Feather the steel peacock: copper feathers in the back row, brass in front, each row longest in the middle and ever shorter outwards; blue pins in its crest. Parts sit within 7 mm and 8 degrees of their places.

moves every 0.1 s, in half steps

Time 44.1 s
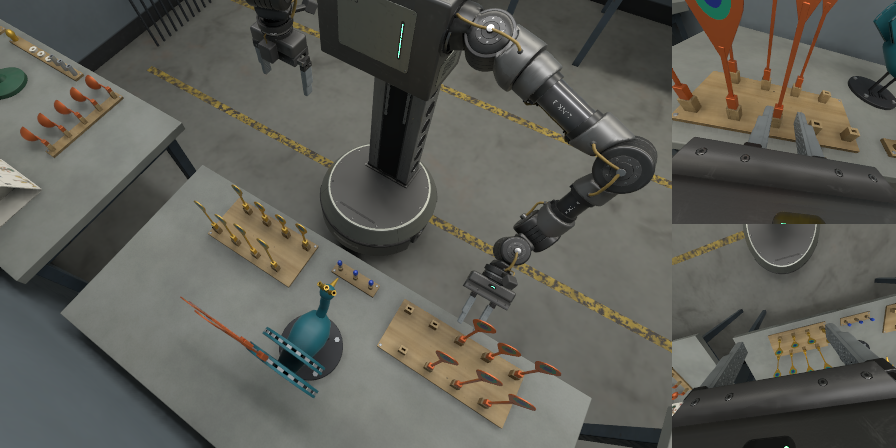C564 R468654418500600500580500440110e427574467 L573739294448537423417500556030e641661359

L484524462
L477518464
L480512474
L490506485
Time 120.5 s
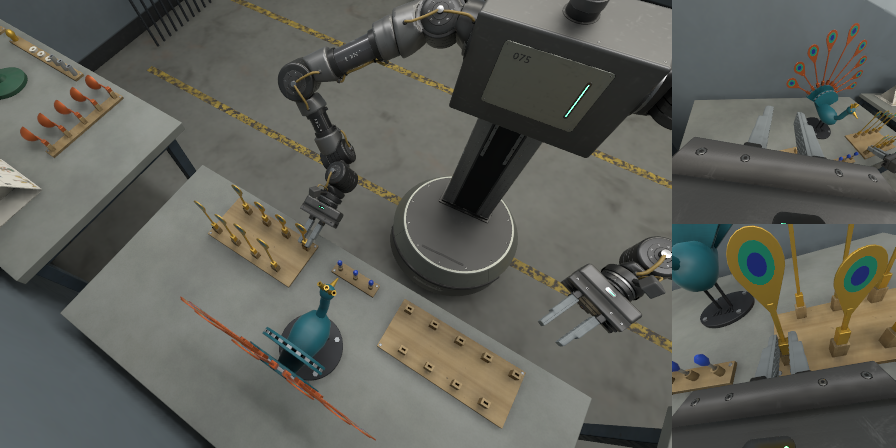C564 R468743355448537423417500556014e471682450 L587669278417520449447500585030e707639297

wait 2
R500500500500500500495
R500494500
R500488500
R500476500
R500466500
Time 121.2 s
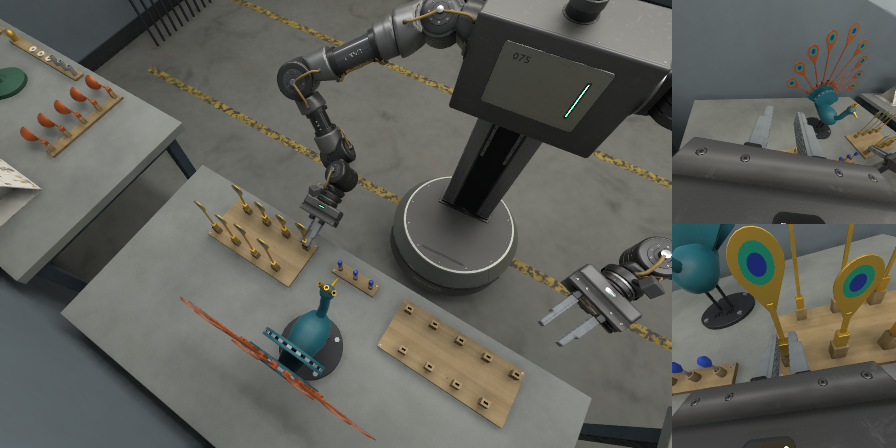C564 R468741355448537423417500556013e471681450 L586669278417521449447500585030e707639297

R500464500
R500468500
R500478500
R500488500
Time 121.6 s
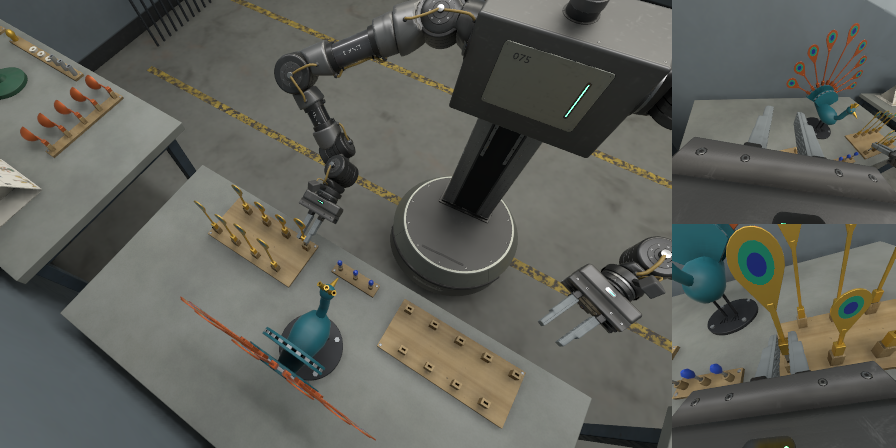C564 R468735355448537423417500556013e470677452 L587669278417520449447500585030e707639297

hold
hold
R498494493
R497486482
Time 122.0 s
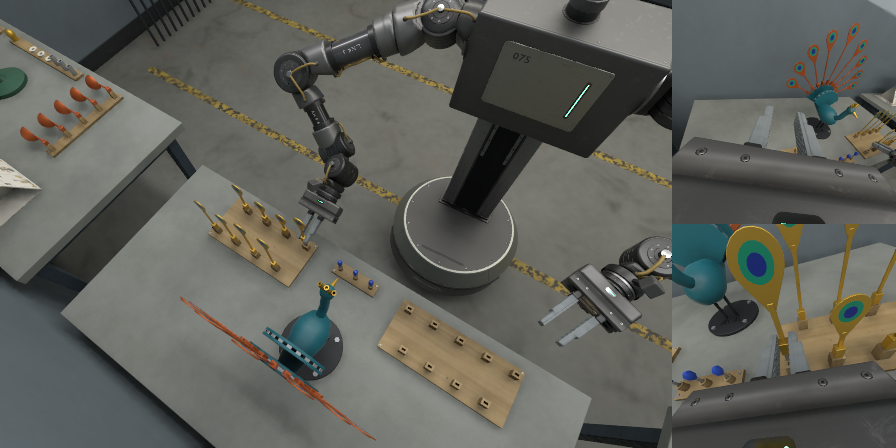C564 R468734354448537423417500556013e470677452 L587669278417520449447500585030e707639297

R493470465
R491454450502500501500
R490436435503500503500e487460465
R490424426503500505500e487454459
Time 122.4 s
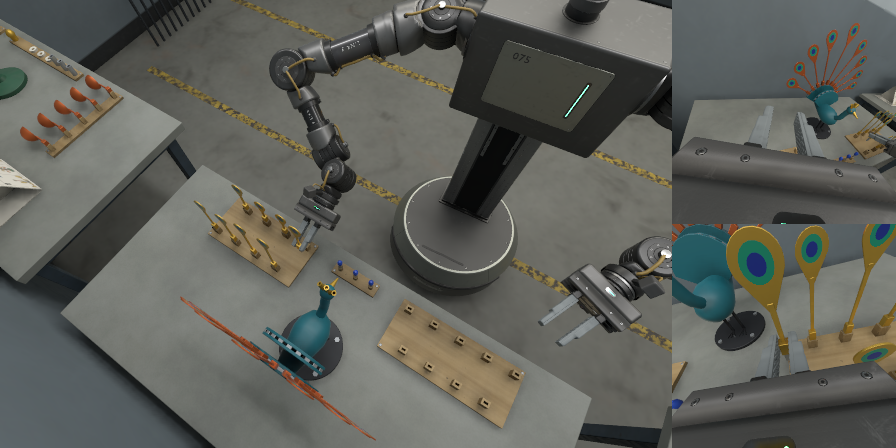C564 R466725344447537424417498556013e468672448 L587669278417520449447500585030e707639297

R493414421506498510500e488452453
R497410422507498512500e492454454
R501408423510498517500e496458447
R503412424513498520500e501462438
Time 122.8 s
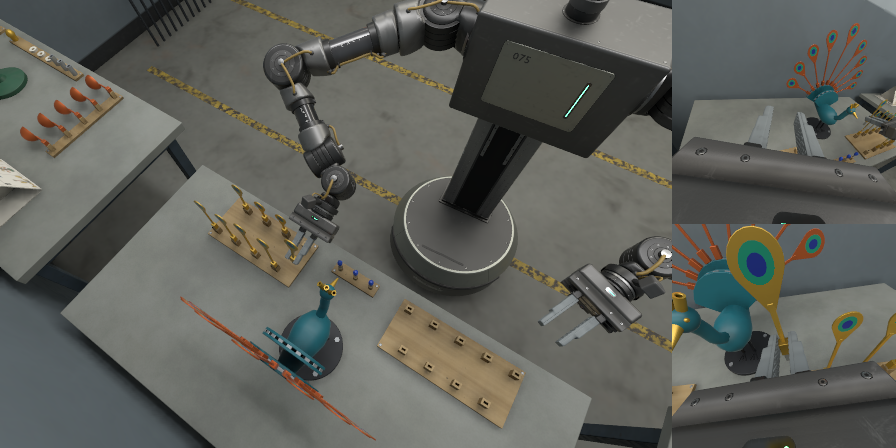C564 R466708329445536425417488555013e466664438 L587669278417520449447500585030e707639297

R507420423516498525500
R510424422516500525500
R515432419517500528500
R518438416517500528500
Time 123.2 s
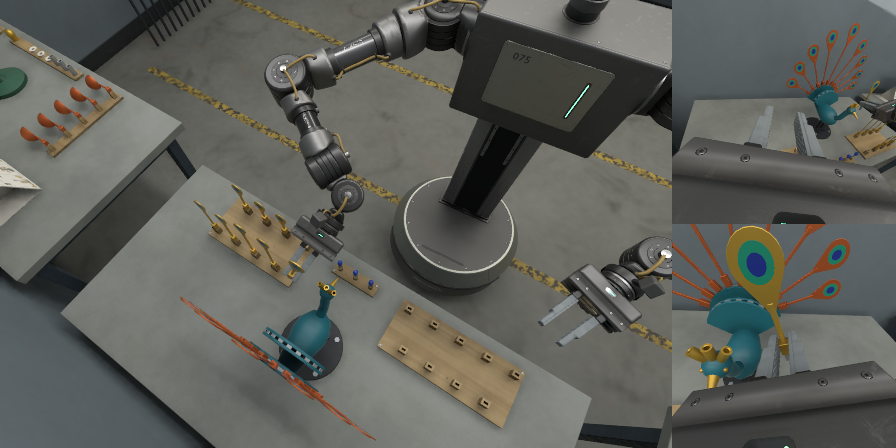C564 R468694313439534428421468552013e469660423 L587669278417521449447500585030e707639297

R525446412519500528500
R530454411518502526500
R535464408516502523500
R540472403516502523500
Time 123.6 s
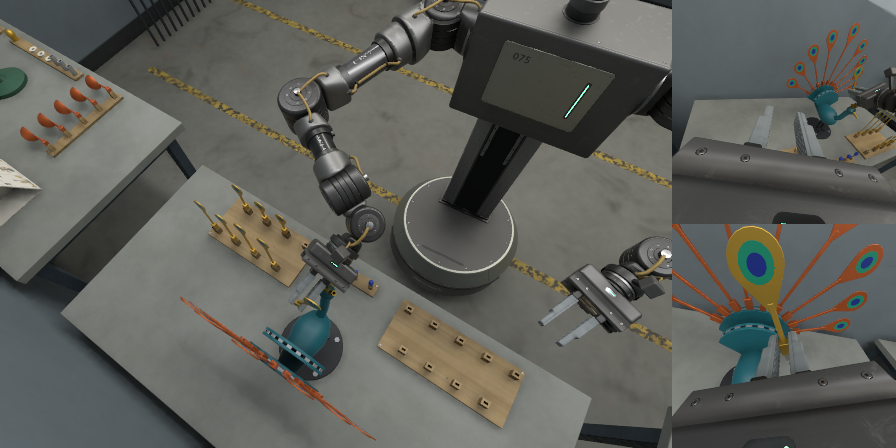C564 R473685295433531433429449548013e478658402 L587669278417521449447500585030e707639297

R546484399515500521500
R547500399512500518500
R544518404509500513500
R539534415507500510500
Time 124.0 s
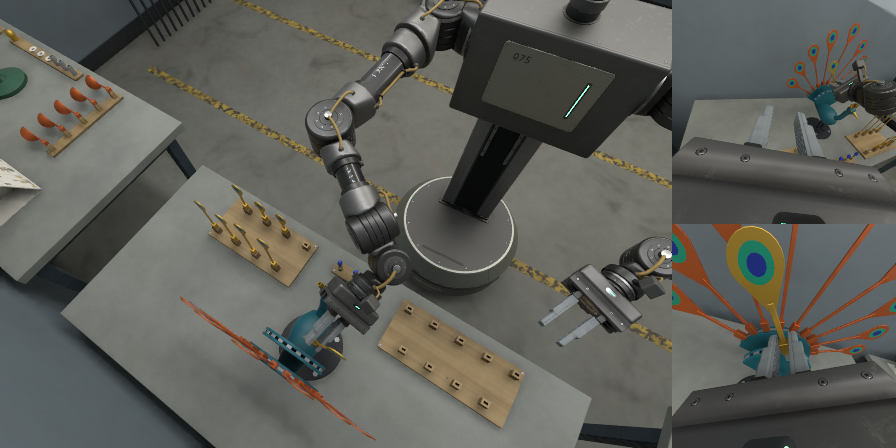C564 R481685278429529436435439544013e493654382 L587669278417521449447500585030e707639297

R528542431
R519542449501500502500
R509532467
R503522482
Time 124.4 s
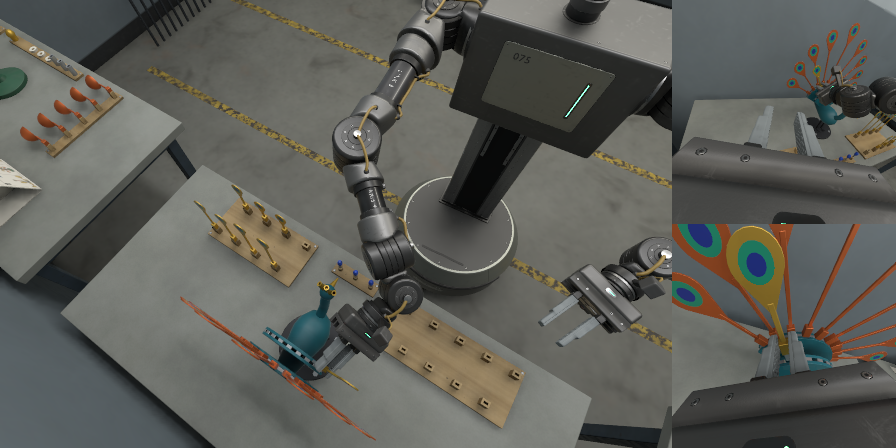C564 R485693266428529437437436543013e506656372 L587669278417521449447500585030e707639297

R500512492
hold
R500500500
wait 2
R498500501499500502500
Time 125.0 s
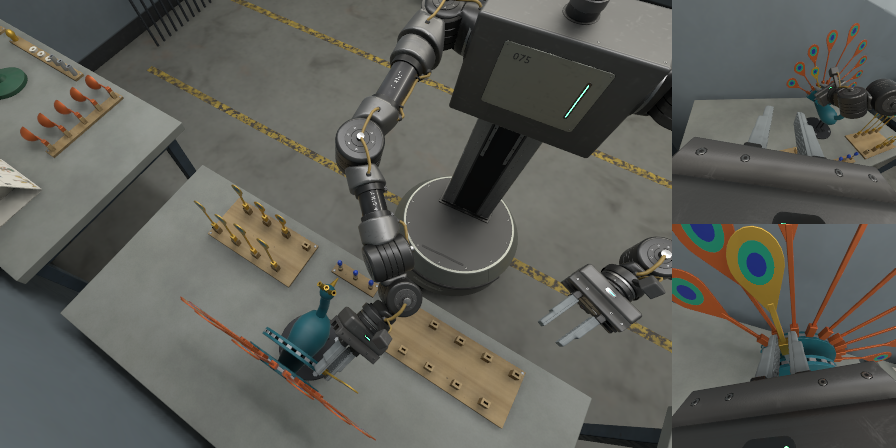C564 R485694265428529436436436543013e507657371 L587669278417520449447500585030e707639297

R495500505
R492504506
R490510507
R489516509
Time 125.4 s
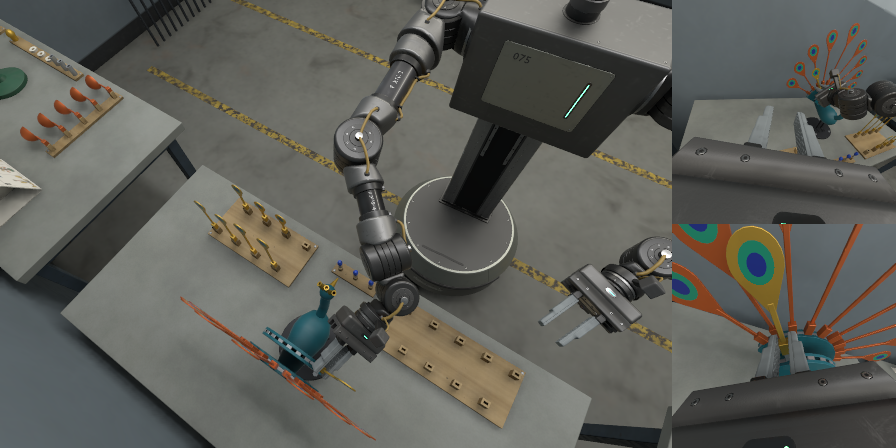C564 R484695266428528436437435543013e506657372 L587669278417520449447500585030e707639297

R487518509
R487518509
R487516509
R490512507
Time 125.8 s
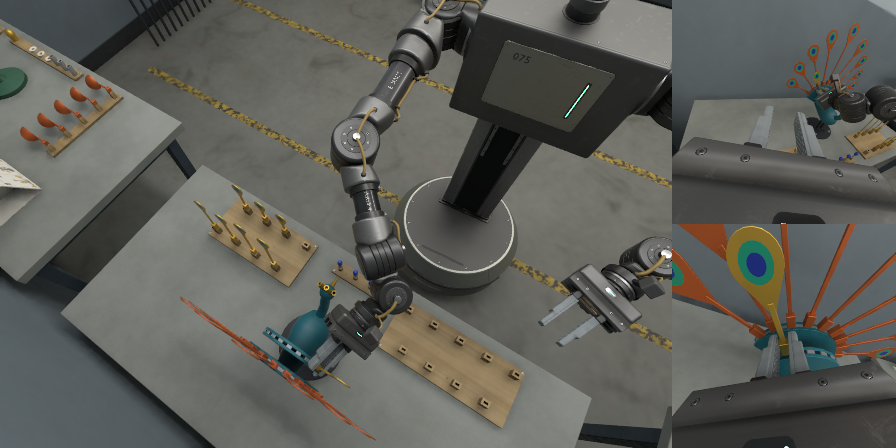C564 R481699268428528436437435543013e505658373 L587669278417520449447500585030e707639297

R495508505
R497504503
hold
hold
R499500502499500502510
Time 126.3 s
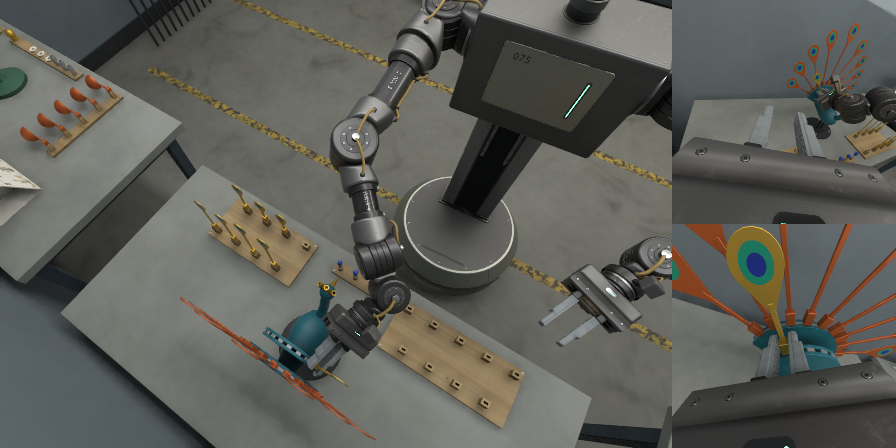C564 R480700268428528436437436543013e504658374 L587669278417520449447500585030e707639297

R499500502499500502505
hold
R500500500
hold
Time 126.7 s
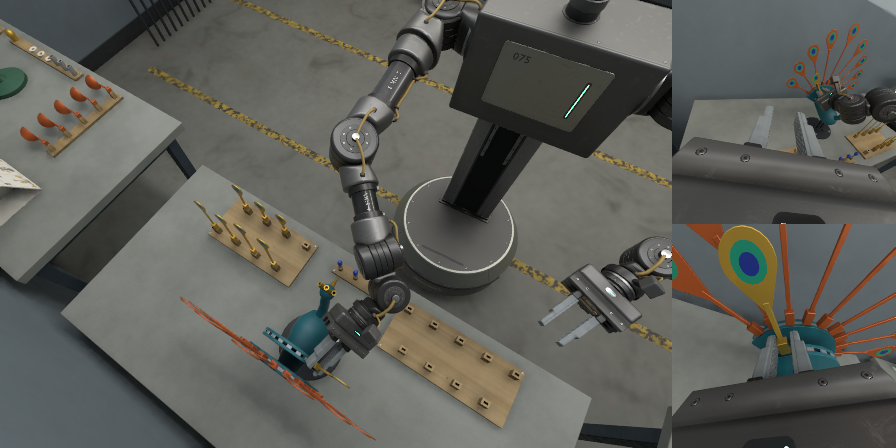C564 R480700268428527436437435543018e504658374 L587669278417520449447500585030e707639297

hold
R505498504
R511496512
R521490521
